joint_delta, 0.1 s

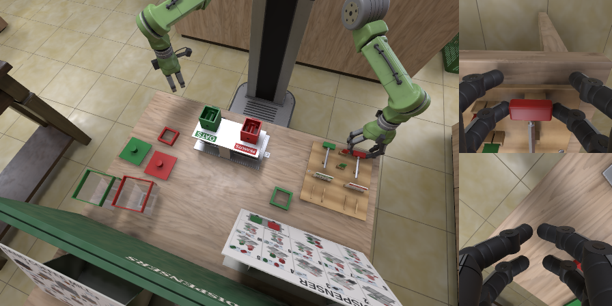R joints 12 -13 50 62 43 -122 -15, 474 -279 913, 0 1 -100, 71 71 1, 3, tips 18 -10 147, 18 10 147, -18 15 147, -18 -15 147. L joints 39 10 22 51 32 -88 -105, 472 475 811, 18 0 -98, 2 100 0, 63, tips 18 40 147, 18 -39 147, -18 -33 148, -18 24 147. Torso joints 844. Base. Camera 954 142 1575, -37 -17 -91, -34 94 -4

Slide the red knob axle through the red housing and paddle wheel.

R500500500500500500500501m500501500r500499499 L500497504503502495503501t500500500i500500500m500509499r500488497 B500500500
